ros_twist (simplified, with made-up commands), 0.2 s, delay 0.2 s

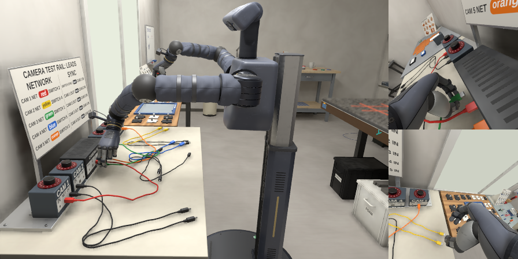R 494 -359 298, 4 6 -100, 82 -58 0, 34, tips 15 22 124, 23 71 125, 6 71 125, -10 40 66, -21 39 59. L 609 173 53, 11 4 -99, 7 -100 -3, 9, tips 15 -35 124, 24 -59 125, 6 -59 124, -10 -43 56, -22 -42 51. Base. Camera 152 1185 544, 9 -95 -31, -100 -10 1

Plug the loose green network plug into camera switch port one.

right_twist: {linear: {x: 0.000, y: 0.000, z: 0.000}, angular: {x: 0.00, y: 0.00, z: 0.00}}
right_gripper: {position: 0.034}
right_thumb: {thumb_x: 0.000, thumb_y: 0.000, thumb_z: 0.000}
right_index: {index_x: 0.000, index_y: 0.000, index_z: 0.000}
right_middle: {middle_x: 0.000, middle_y: 0.000, middle_z: 0.000}
right_ring: {ring_x: 0.000, ring_y: 0.000, ring_z: 0.000}
right_little: {little_x: 0.000, little_y: 0.000, little_z: 0.000}
left_twist: {linear: {x: 0.029, y: 0.001, z: 0.001}, angular: {x: 0.00, y: 0.00, z: 0.00}}
left_gripper: {position: 0.000}
left_thumb: {thumb_x: 0.000, thumb_y: 0.000, thumb_z: 0.000}
left_index: {index_x: 0.000, index_y: 0.000, index_z: 0.000}
left_middle: {middle_x: 0.000, middle_y: 0.000, middle_z: 0.000}
left_ring: {ring_x: 0.000, ring_y: 0.000, ring_z: 0.000}
left_little: {little_x: 0.000, little_y: 0.000, little_z: 0.000}
cmd_vel: {linear: {x: 0.000, y: 0.000}, angular: {z: 0.00}}
